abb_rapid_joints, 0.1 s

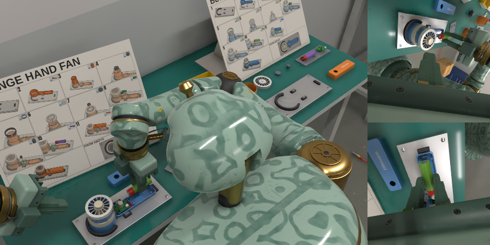R joints 106 12 -76 108 -135 129 -41, 443 5 70, -1 0 -100, -100 -1 1, 17. L joints 110 76 -74 125 152 -80 71, 441 193 157, 1 -71 -70, 0 -70 71, 0. Torso joints 145. Base. Camera -75 292 848, 55 -45 -70, -63 -77 0
T_ROB_R: MoveAbsJ [106.1,11.6,-76.5,108.2,-134.6,129.5,-41.0], vmax, fine, tool0;
T_ROB_R: g_MoveTo 16.9;
T_ROB_L: MoveAbsJ [110.1,76.0,-74.1,125.2,151.8,-80.5,71.3], vmax, fine, tool0;
T_ROB_L: g_MoveTo 0.0;
Set_torso [145.4];
Set_base [0.0,0.0,0.0];

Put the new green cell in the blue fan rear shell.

T_ROB_R: MoveAbsJ [106.2,11.5,-76.5,108.2,-134.7,129.6,-40.7], vmax, fine, tool0;
T_ROB_R: g_MoveTo 0.0;
T_ROB_L: g_MoveTo 0.3;
Set_base [0.2,-0.2,0.0];
